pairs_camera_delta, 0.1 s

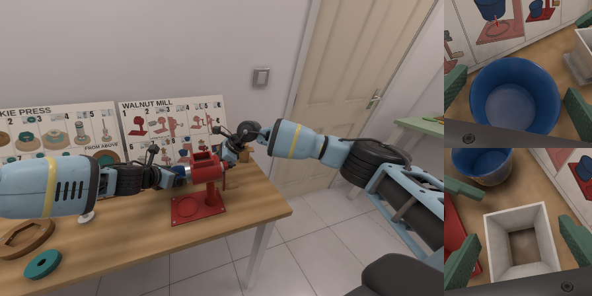R -42 76 580, -64 63 44, 3 -55 84, 88. L -165 97 573, 38 8 92, 88 26 -39, 108. Base. Camera 434, 0 -83 -55

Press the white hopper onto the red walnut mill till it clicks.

R: position x=-1 y=+2 z=+2 rotation rx=+0.1 ry=+0.0 rz=-0.3 | L: position x=+2 y=+1 z=+2 rotation rx=+0.1 ry=+0.0 rz=+0.0 | base forward=+0 left=+0 turn_left=+0.0
